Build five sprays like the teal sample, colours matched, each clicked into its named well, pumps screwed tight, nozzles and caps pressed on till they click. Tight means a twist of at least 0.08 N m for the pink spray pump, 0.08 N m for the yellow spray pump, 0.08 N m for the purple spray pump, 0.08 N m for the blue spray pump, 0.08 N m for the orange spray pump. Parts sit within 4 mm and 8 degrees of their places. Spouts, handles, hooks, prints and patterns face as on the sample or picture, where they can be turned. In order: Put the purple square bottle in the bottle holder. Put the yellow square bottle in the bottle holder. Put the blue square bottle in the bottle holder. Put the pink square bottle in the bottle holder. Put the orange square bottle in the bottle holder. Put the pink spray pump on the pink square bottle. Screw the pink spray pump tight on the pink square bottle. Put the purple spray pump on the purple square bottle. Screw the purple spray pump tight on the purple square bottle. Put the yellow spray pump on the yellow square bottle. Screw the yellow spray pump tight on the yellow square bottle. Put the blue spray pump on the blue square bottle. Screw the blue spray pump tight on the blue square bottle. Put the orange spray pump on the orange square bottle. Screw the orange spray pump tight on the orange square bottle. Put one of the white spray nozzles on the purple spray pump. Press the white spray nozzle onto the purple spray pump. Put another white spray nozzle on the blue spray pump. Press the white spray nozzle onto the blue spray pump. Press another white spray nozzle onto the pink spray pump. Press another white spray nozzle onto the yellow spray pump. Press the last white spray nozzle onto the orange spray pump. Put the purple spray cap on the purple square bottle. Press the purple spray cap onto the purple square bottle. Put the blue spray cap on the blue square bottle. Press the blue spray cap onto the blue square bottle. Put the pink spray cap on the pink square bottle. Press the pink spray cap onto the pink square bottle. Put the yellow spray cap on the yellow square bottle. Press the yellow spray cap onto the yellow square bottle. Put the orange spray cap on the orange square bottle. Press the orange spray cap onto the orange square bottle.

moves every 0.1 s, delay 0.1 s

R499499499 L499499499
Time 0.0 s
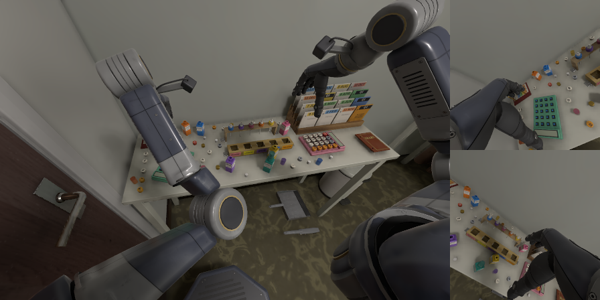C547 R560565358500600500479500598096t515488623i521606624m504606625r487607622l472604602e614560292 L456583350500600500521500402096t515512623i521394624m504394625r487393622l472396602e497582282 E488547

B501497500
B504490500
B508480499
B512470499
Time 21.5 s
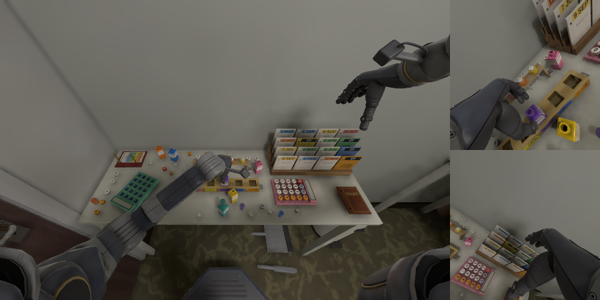C548 R586565343500600500499500600096t515488623i521606624m504606625r487607622l472604602e624560267 L501647347500600501473500404048t517485624i524422625m507422625r490459561l479461555e430622281 E500548

L508491483500518500500r500500502
L509496481499518500500r500500502l500500502
L509500480499518500500r500500502
L509503481500518499500r500500502l501500502
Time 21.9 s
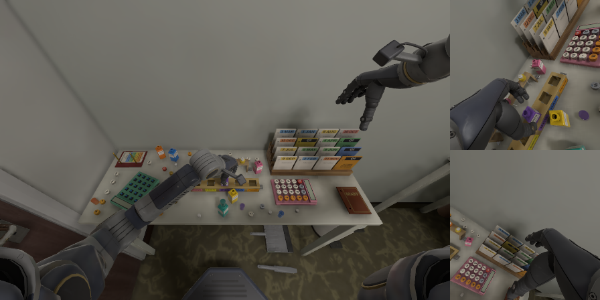C548 R586565343500600500499500600096t515488623i521606624m504606625r487607622l472604602e624560267 L504643340500600500448500414049t516485624i524422625m506422625r490459563l478461557e427620282 E500548

L509506482500518499500r500500502
L507511484500517500500
L505515488500517500500
L503515493500513500500e494498499
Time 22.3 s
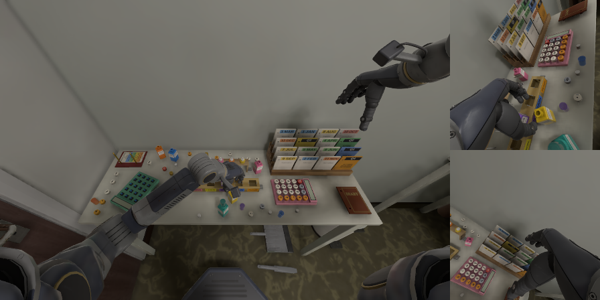C548 R586565343500600500499500600096t515488623i521606624m504606625r487607622l472604602e624561267 L509646333500600500427500432049t516485624i524422625m506422625r490459566l479461559e425621279 E500548

L501513497500509500500
L499507499
hold
hold
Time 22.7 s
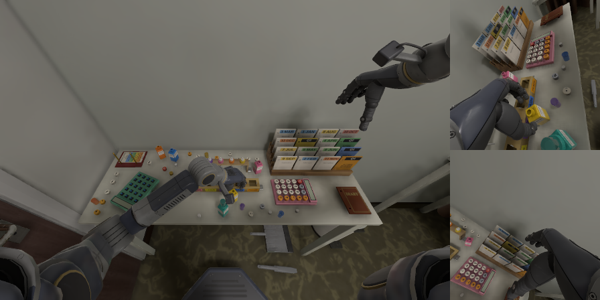C548 R586565343500600500499500600096t515488623i521606624m504606625r487607622l472604602e624561267 L510652331500600500418500443049t516485624i524422625m506422625r490459566l479461559e424621278 E500548

L499510498t499496500i500504500m500504500
L498519498500501500500t499495500i500505500m500505500
L498518498t499495500m500505500
L498512499t500495500i500505500m500505500
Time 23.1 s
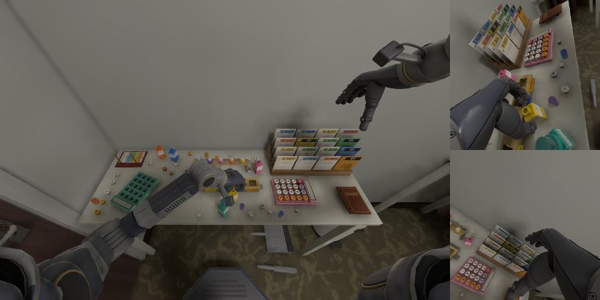C548 R586565343500600500499500600096t515488623i521606624m504606625r487607622l472604602e624561267 L509656331500600500417500444043t515483624i524425625m506424625r490459566l479461559e424622276 E500548

L499506499t500496500i500504500m500505500
Lt500496500i500504500m500505500
Lt500496500i500504500m500505500
Lt500495500i500504500m500505500
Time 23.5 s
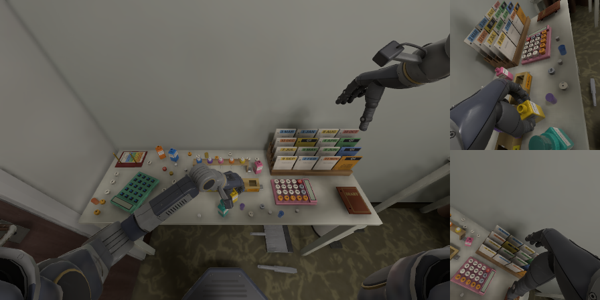C548 R586565343500600500499500600096t515488623i521606624m504606625r487607622l472604602e624561267 L509659331500600500417500444032t515478625i524430625m506430625r490459566l479461559e424623275 E500548

Lt500500499i500504500m501500500
L499498499t500496499i500501500m500502499
L499493499t501487497i499504499m500505498r500500498l500500498
L499486499500498499500t502479495i499507498m499509497r500500497
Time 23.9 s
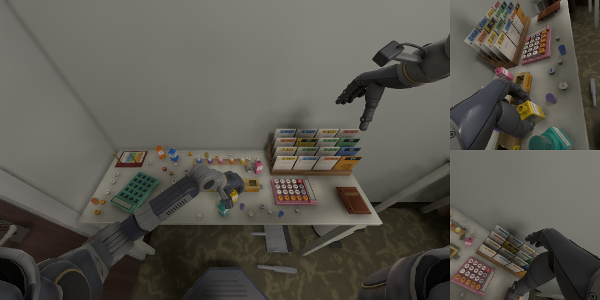C548 R586565343500600500499500600096t515488623i521606624m504606625r487607622l472604602e624561267 L509659331500600500417500444030t515477624i524433625m507432625r490459566l479461559e424623275 E500548

L499477499500492499500t502478494i498510497m499510496l501500497
L497471500500487500500t502479494i499511497m500511496r500500497
L494468502500484500500r500500497l501499497
L492468504500483500500m500511496e503494513
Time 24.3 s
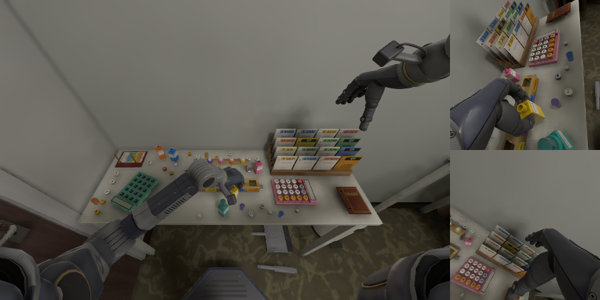C548 R586565343500600500499500600096t515488623i521606624m504606625r487607622l472604602e624561267 L509650331500600500424500435026t515474624i523433625m506433625r490459563l479461557e425623276 E500548

L487471507500483500500r500500497l500500498e501492513
L483475510500483500500i498510497l500500498
L478481513500483500500r500499497l500500498
L476486514500483500500
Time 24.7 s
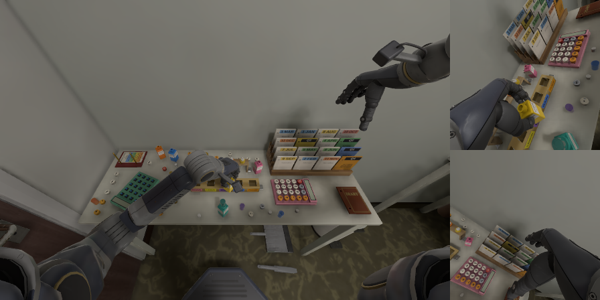C548 R586565343500600500499500600096t515488623i521606624m504606625r487607622l472604602e624561267 L505639334500600500441500420026t515474624i524433625m507433625r490460560l479460554e425620281 E500548

L473492516500483500500
L472498517500483500500r499499498l500499499
L474506516500483501500
L477514513500483501500
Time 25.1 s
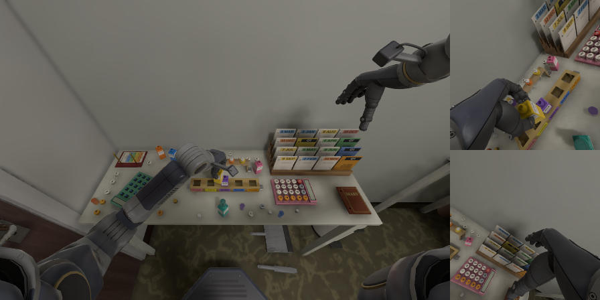C548 R586565343500600500499500600096t515488623i521606624m504606625r487607622l472604602e624561267 L492634342501600500467500406026t515474624i524433625m506433625r490459557l479460552e424620280 E500548

L483522509500483500500e501507490
L488526506500484500500r500499499l500499499
L494524503500487500500
L498519500501491500500
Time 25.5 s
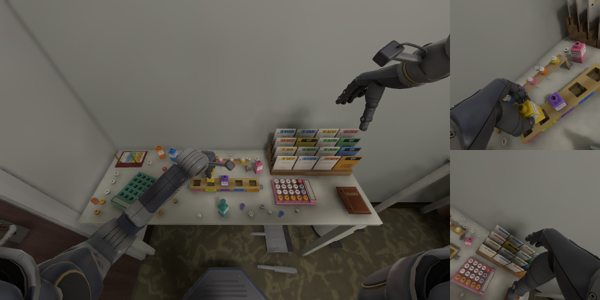C548 R586565343500600500499500600096t515488623i521606624m504606625r487607622l472604602e624561267 L485643347500600499492499400026t515474624i524433625m506433625r490458556l478459551e425623276 E500548

L499510499
hold
L499500499
hold
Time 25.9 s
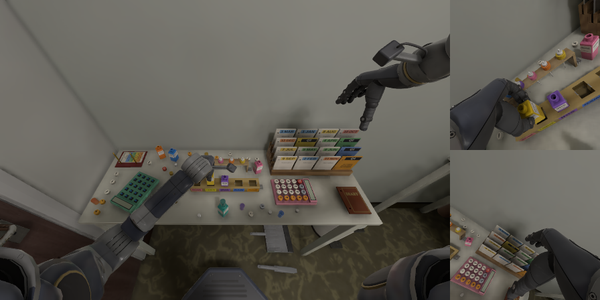C548 R586565343500600500499500600096t515488623i521606624m504606625r487607622l472604602e624561267 L484648347500600500500500400026t515475624i524433625m506433625r490457556l478458551e427625274 E500548

hold
L499501499
L499504500501501499500
L499506500
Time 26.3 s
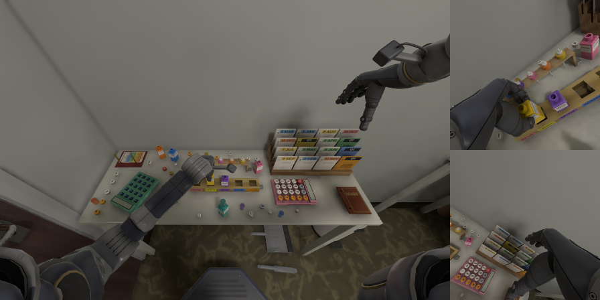C548 R586565343500600500499500600096t515488623i521606624m504606625r487607622l472604602e624561267 L484648347500600500500500400027t515475624i524433625m506433625r490457556l478458551e427625273 E500548

L499506499500500499500
L499506498
L499506498
L499503499
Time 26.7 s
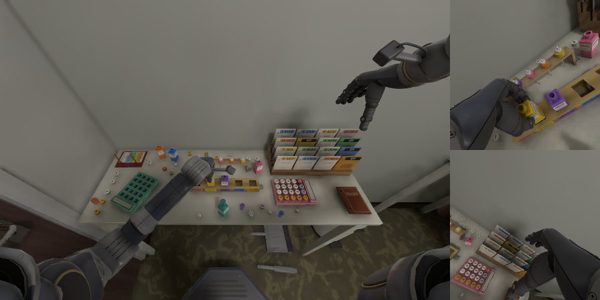C548 R586565343500600500499500600096t515488623i521606624m504606625r487607622l472604602e624561267 L484651347502600501499501400027t515475624i524433625m506433625r490457556l478458551e427626271 E500548

hold
hold
L499504499500505500500t502468488i498516495m499516494r500500501l500500501
L499508499500510500500t504460482i498520493m499520491
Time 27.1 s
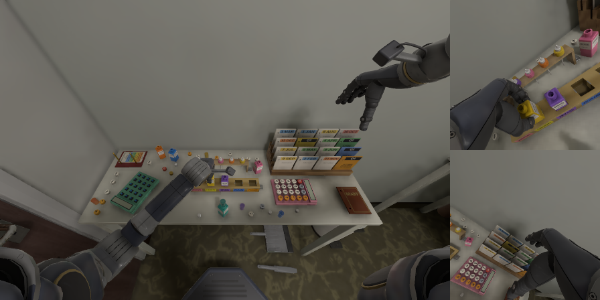C548 R586565343500600500499500600096t515488623i521606624m504606625r487607622l472604602e624561267 L484652347502600501499501400027t515475624i524433625m506433625r490457556l478458551e427627270 E500548

L498510499500514500500t504459481i498521492
L498511499500516500500t504459481m499520491r500499499l501500500e490499494
L499513499499511500500e493499497
L499514498498504500500e498500498
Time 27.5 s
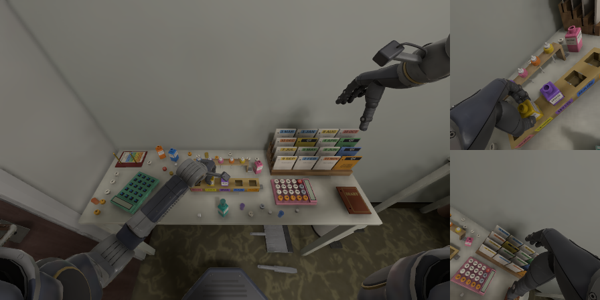C548 R586565344500600500499500600096t515488623i521606624m504606625r487607622l472604602e624561267 L484656348501600501481501402025t519474624i524432625m506435625r490457556l478458552e425627268 E500548

L500514497498501500500t498459481i496523492
L499518497497501501500t500458481i497522493
L499519497
L499517497
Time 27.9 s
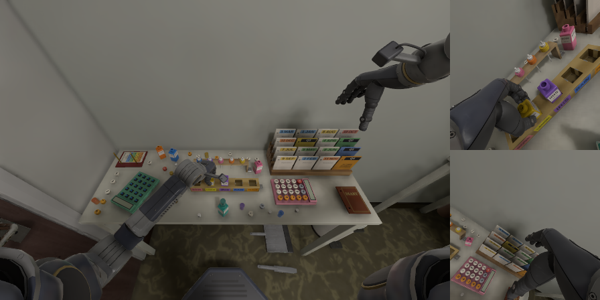C548 R586565344500600500499500600096t515488623i521606624m504606625r487607622l472604602e624561268 L484658348502600500477500403025t520474624i523432625m505436624r490457556l478458551e424627268 E500548

L499512497498500501500
L500507497499500500500
L500507498
hold
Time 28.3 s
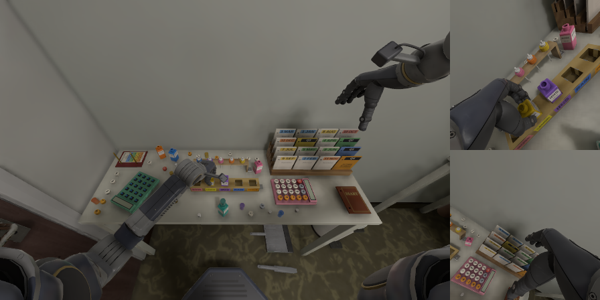C548 R586565344500600500499500600096t515488623i521606624m504606625r487607622l472604602e624561268 L484658348502600499477500403025t520474624i524432625m506436624r490457556l478458551e424627268 E500548

L500507497
hold
Lt500467487i497517495m500514494
L500504498500501501500t500488497i499506498m500505498
L500501498t500501500i500499500m500499500
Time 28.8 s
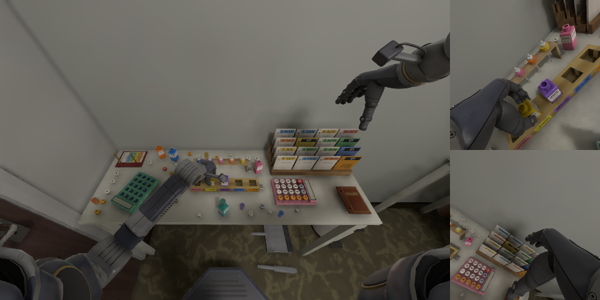C548 R586565344500600500499500600096t515488623i521606624m504606625r487607622l472604602e624561268 L484658348502600500477500403025t520474624i524432625m506436624r490457556l478458551e424627267 E500548

L500500498500500500500t500502500i501498500m500498500
L500498498t500503500i501497500m500497500
L500493498t500503500i500496500m500496500
L500487499t497511500i500489500m500488501r500502504l501502502
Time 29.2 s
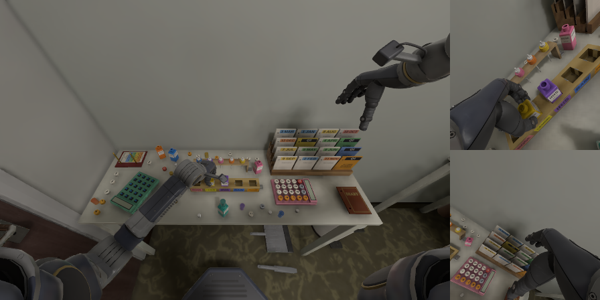C548 R586565344500600500499500600096t515488623i521606624m504606625r487607622l472604602e624560267 L484657347502600500477500403030t521477624i524430625m506433624r490457556l478458551e424627267 E500548

L500481499t496508500i499491500m500490501r500501503l501503503
L497476501t496505500i500496500r500502507l500502505
L487472509500501500500t497501500r500500504e489487518
L475472519500502500500t498500500r500501503l500500503
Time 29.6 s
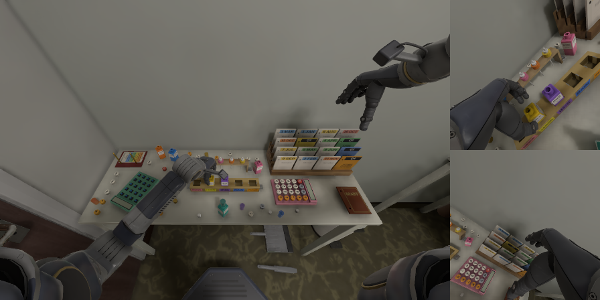C548 R586565343500600500499500600096t515488623i521606624m504606625r487607622l472604602e624560267 L484650348502600500477500403049t517485624i524420625m506422625r490458560l479461554e423625270 E500548

L465479526500502500500r500500502
L461488530500502500500r500500502l500500502
L459494532500502500500r500500502
L459497532500502500500r500500502l500500502
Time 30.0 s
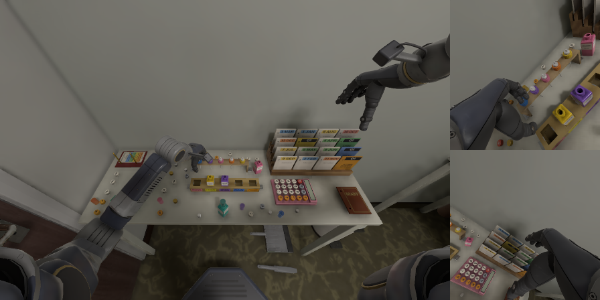C548 R586565343500600500499500600096t515488623i521606624m504606625r487607622l472604602e624561267 L473641356501600500474500403049t516485624i524422625m506422625r490459563l479461557e416619277 E500548

L459499531501502500500e486484511
L460501531501502501500r500501501l501500501
L460503531501502501500r500501501
L460506531500502500500
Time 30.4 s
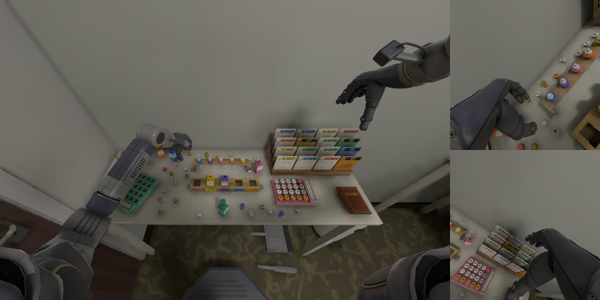C548 R586565343500600500499500600096t515488623i521606624m504606625r487607622l472604602e624560267 L453640373501600500471500404049t515485624i524422625m506422625r490459565l478461559e410612281 E500548

L461512530500502500500
L465517528501502500500
L476521518501502501500
L488522508
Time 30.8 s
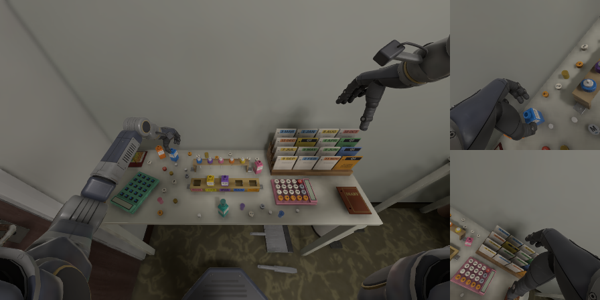C548 R586565343500600500499500600096t515488623i521606624m504606625r487607622l472604602e625560267 L436645386501600499468499405049t515485624i524422625m506422625r490460566l479461559e410606287 E500548

L496514502
L499504499
hold
hold
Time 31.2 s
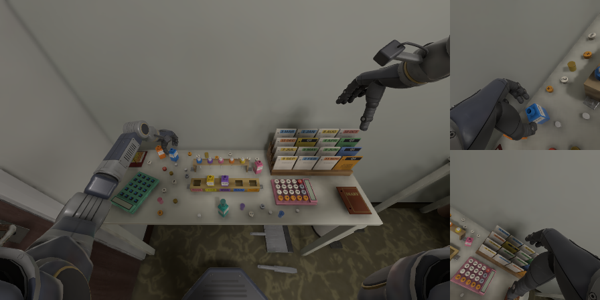C548 R586565343500600500499500600096t515488623i521606624m504606625r487607622l472604602e625560267 L433652389500600500467500406049t515485624i524422625m506422625r490460566l479461559e411606288 E500548

hold
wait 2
L501499499
hold
hold
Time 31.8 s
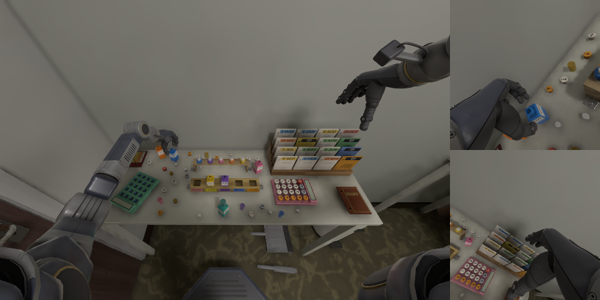C548 R586565343500600500499500600096t515488623i521606624m504606625r487607622l472604602e625560267 L433652389500600500467500406049t515485624i524422625m506422625r490460566l479461559e411606288 E500548

hold
L500509499t500495500i500505500m501505500
L500518499500501499500
L500518499t500495500i500505500m500505500
L500512499t499496500i500505500m500505500
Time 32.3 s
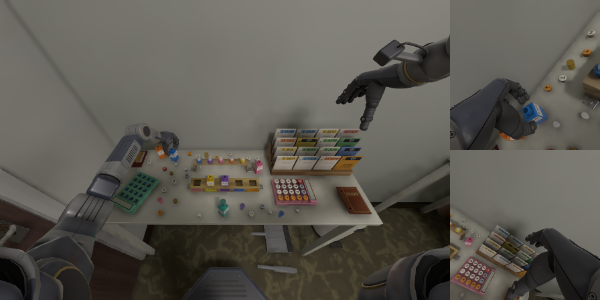C548 R586565343500600500499500600096t515488623i521606624m504606625r487607622l472604602e625560267 L433655389500600500466500406042t516482624i524425625m507425625r490460566l479461559e412607288 E500548

Lt499496500i500505500m500505500
L499501498t500496500i500505500m500505500
Lt500496500i500505500m500505500
Lt500495500i500505500m500505500
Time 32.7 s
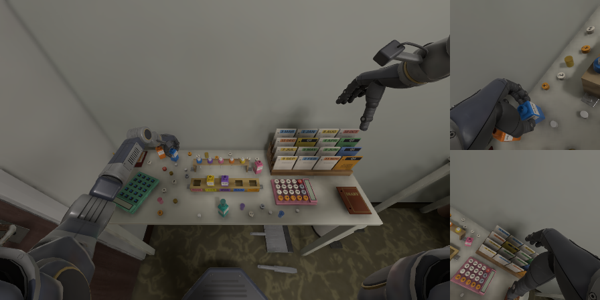C548 R586565343500600500499500600096t515488623i521606624m504606625r487607622l472604602e625560267 L433659389501600500466500406032t515478624i524431625m506431625r490460566l479461559e413608288 E500548

Lt500499500i499500500m500501500
L500498499t501491498i499503499m500503498r500500499l500500499
L500493499t501483496i499507498m499507497r500500497l500500497e497495502
L500485499t502478494i499511497m499510496
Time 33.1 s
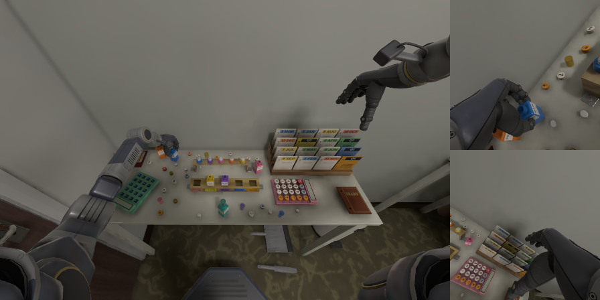C548 R586565343500600500499500600096t515488623i521606624m504606625r487607622l472604602e625560267 L433659388501600500466500406029t515477625i524432626m506433626r490460566l479461559e413608288 E500548

L504470497501498500500r500500497
L510458494500496500500t502479494i498512497m500512496r500500497l501499498
L519456489500496500500l501499498
L527461485500496500500m500511496r500500497l501499498
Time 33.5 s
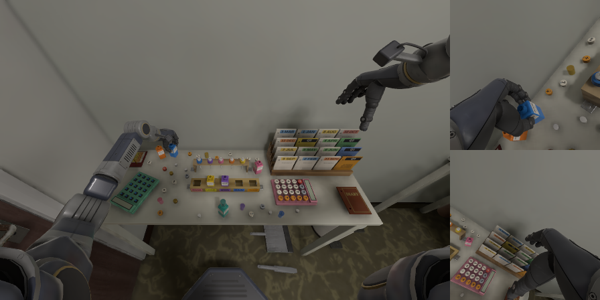C548 R586565343500600500499500600096t515488623i521606624m504606625r487607622l472604602e625561267 L435647387501600500469500405026t515475624i524433625m506434625r490460562l479461556e410606288 E500548

L535470481500496500500i499511497r500500497l500500498e500498502
L539476480500496500500
L541482478499496500500r500499497l500500498
L543487477499496500500
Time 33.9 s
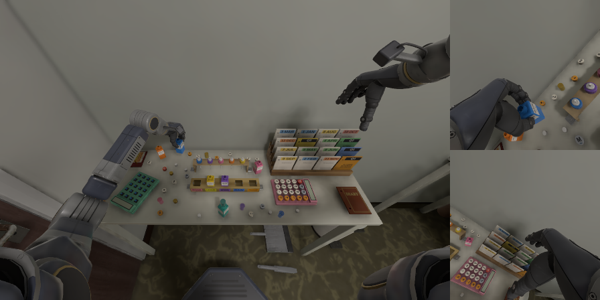C548 R586565343500600500499500600096t515488623i521606624m504606625r487607622l472604602e625561267 L450633380500600501475501403026t515475624i524434625m507434625r491460559l479460554e410605288 E500548

L544490477500495500500
L545493477500495500500r499499499l500499499e514502508
L545495476500496500500
L544497477500496500500
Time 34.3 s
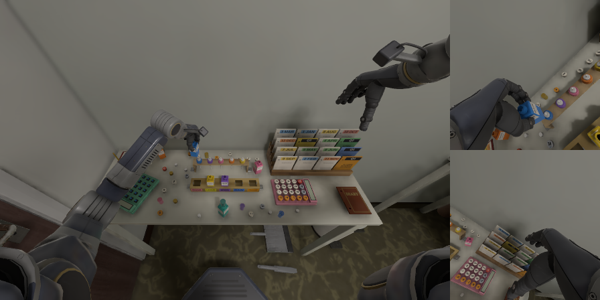C548 R586565343500600500499500600096t515488623i521606624m504606625r487607622l472604602e624561267 L469629371500600500482500402026t515475624i524434625m507434625r490459557l479460552e416607290 E500548

L544499477499496499500r500499499l500499499
L544500476499496499500
L544503476500496500500e525499511
L544507477500496500500e526499511
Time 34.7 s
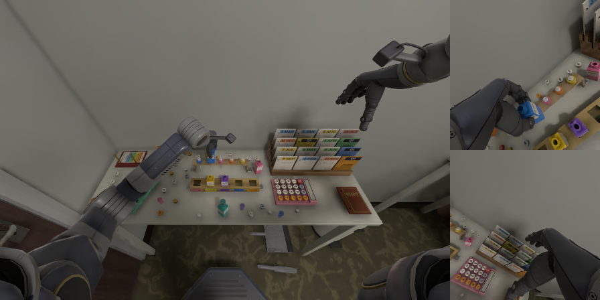C548 R586565343500600500499500600096t515488623i521606624m504606625r487607622l472604602e624561267 L489628361500600500488500401026t515475624i524434625m507434625r490458556l478458551e425608294 E500548

L542511478500496500500e528501508
L540517478500496500500e529504504
L535526481500496500500e526507499
L527533485500496500500e521509495
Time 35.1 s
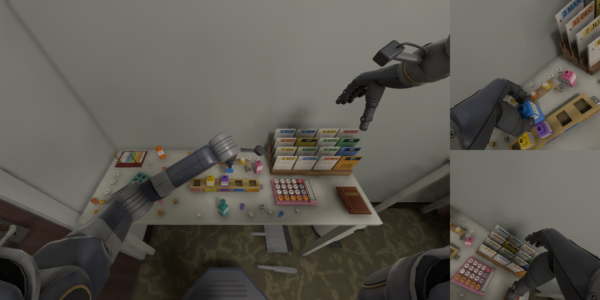C548 R586565343500600500499500600096t515488623i521606624m504606625r487607622l472604602e624560267 L508633351500600500494500400026t515475624i524434625m507434625r490458556l478458551e437609298 E500548

L516532490500497499500e512509493
L506525495500498499500
L500514498
L499504499
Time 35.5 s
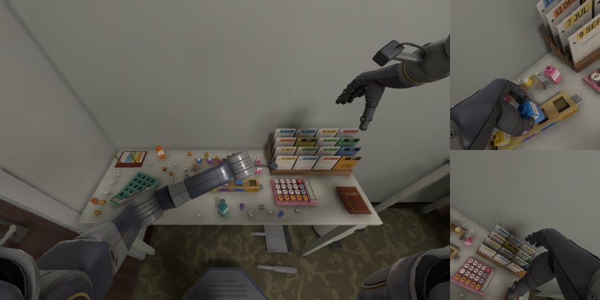C548 R586565343500600500499500600096t515488623i521606624m504606625r487607622l472604602e624560267 L516647347500600500499500400026t515475624i524434625m507434625r490458556l478458551e443613295 E500548

hold
hold
hold
hold
L498498499500499500500
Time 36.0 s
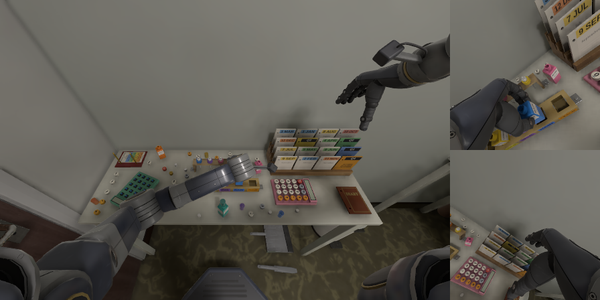C548 R586565343500600500499500600096t515488623i521606624m504606625r487607622l472604602e624560267 L516648347500600500499500400026t515475624i524434625m507434625r490458556l478458551e443613295 E500548

hold
hold
hold
L499502499501500499500
L499505500501501498500
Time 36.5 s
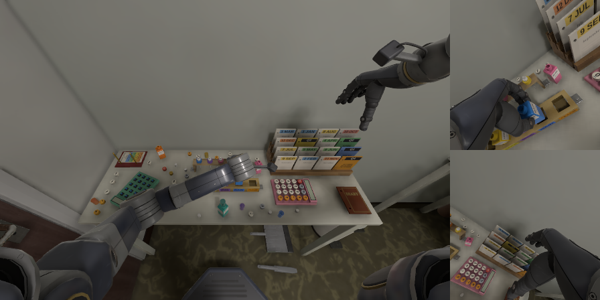C548 R586565343500600500499500600096t515488623i521606624m504606625r487607622l472604602e624560267 L516647347500600500500500400027t515475624i524434625m507434625r490458556l478458551e443613295 E500548

L498506500
L498506500
L499506499
L499506499
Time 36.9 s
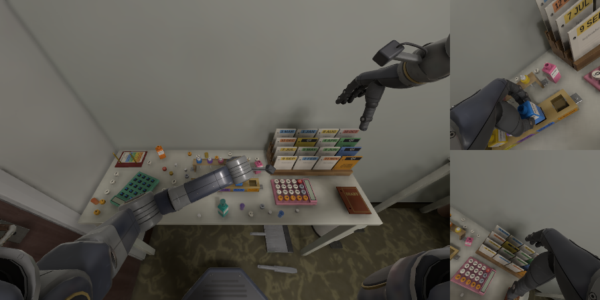C548 R586565343500600500499500600096t515488623i521606624m504606625r487607622l472604602e624560267 L516650348502600500499500400027t515475624i524434625m507434625r490458556l478458551e442615293 E500548

hold
L499501499
hold
hold
L499503499500504500500t502473491i498513496m499512495r500499500
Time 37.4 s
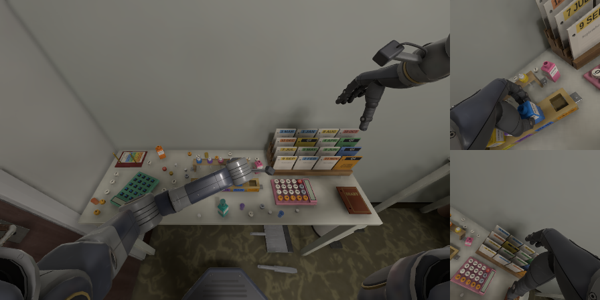C548 R586565343500600500499500600096t515488623i521606624m504606625r487607622l472604602e624560267 L516652347502600500499500400027t515475624i524434625m507434625r490458556l478458551e442615293 E500548

L499508499500509500500t504461483i497519493m499518492
L498510499500514500500t505458481i497521492m499520491
L497510499500516500500t504458481i497522492m499521491
L498512499499511500500
